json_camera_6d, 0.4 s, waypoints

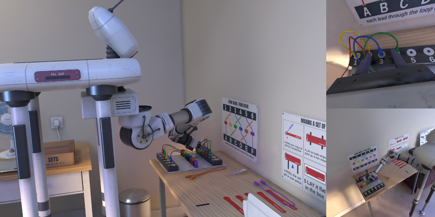R 243 236 1922, 81 42 41, 40 13 -91, 56. Base. Camera 608, -5 -99 -16
{"arm": {"position": [0.243, 0.236, 1.922], "rotation": [0.440, -0.896, 0.062, 0.397, 0.132, -0.908], "gripper": 0.056}, "base": [0.000, 0.000, 0.000]}

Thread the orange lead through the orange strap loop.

{"arm": {"position": [0.220, 0.184, 1.899], "rotation": [0.599, -0.773, 0.207, 0.452, 0.114, -0.885], "gripper": 0.056}, "base": [0.000, 0.000, 0.000]}
